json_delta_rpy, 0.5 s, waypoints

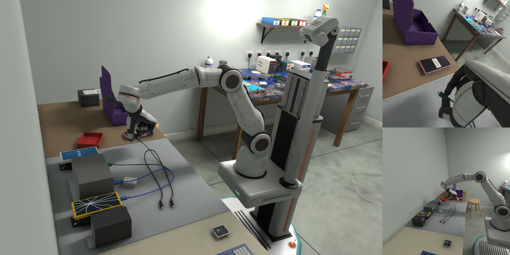R 606 -180 63, 14 -2 -99, -74 -67 -9, 0, tips 24 53 155, 27 78 154, 9 64 90, -14 61 80, -31 59 73. Base. Camera 868 1001 727, -38 -82 -44, -92 38 8

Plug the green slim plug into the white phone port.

{"arm": {"position": {"x": 40.2, "y": 12.7, "z": 7.3}, "rotation": {"roll": 1.0, "pitch": -5.1, "yaw": 19.8}, "thumb": {"thumb_x": 2.9, "thumb_y": 17.0, "thumb_z": -9.0}, "index": {"index_x": 2.3, "index_y": -12.2, "index_z": -6.7}, "middle": {"middle_x": 0.0, "middle_y": 0.0, "middle_z": -0.8}, "ring": {"ring_x": -0.9, "ring_y": 0.9, "ring_z": -1.1}, "little": {"little_x": 0.3, "little_y": 0.5, "little_z": -0.3}}, "base": {"forward": 0.1, "left": 0.0, "turn_left": 0.0}}
